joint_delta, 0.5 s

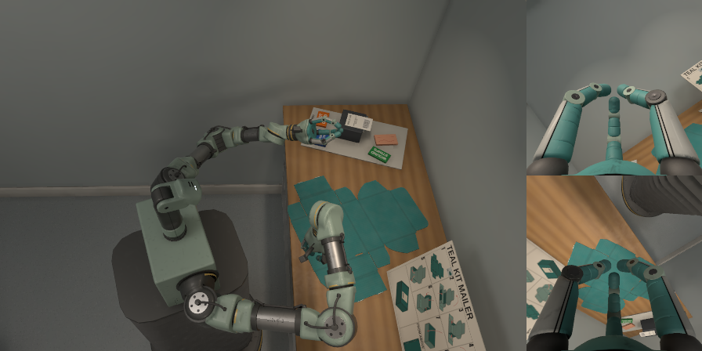R joints 105 37 -77 111 -120 134 119, 423 -156 1123, 0 0 -100, 0 100 0, 11, tips 0 -14 147, 12 6 146, -12 6 146. L joints 53 45 -36 107 31 -9 123, 640 178 1266, 72 -57 40, -57 -81 -13, 12, tips 0 14 146, 12 -7 147, -12 -7 147. Torso joints 364. Base. Camera 67 -612 2356, 20 53 -82, 93 -36 0

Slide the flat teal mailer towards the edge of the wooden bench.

R499500499500499499500500t500500500i500500500m500500500 L532592423529601202725501t500501500i500501500m500501500 T501 B500500500
